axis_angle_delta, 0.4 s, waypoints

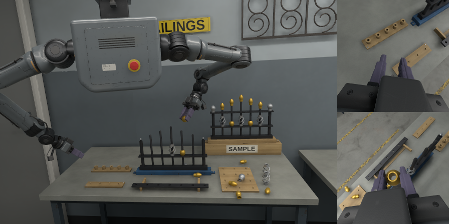R 253 -301 1096, -42 57 -71, 80 60 0, 31. L 277 289 937, 37 -61 -70, -86 -52 0, 29. Base. Camera -1088 -66 1468, 97 -11 -24, -12 -99 -6

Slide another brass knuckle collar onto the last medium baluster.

right position: 3.8 13.6 -3.7; rotation: 0.00 0.01 1.00 24.4; gripper: 0.0
left position: 0.0 0.0 0.0; rotation: -0.89 0.14 -0.44 0.1
base: 0.0 0.0 0.0
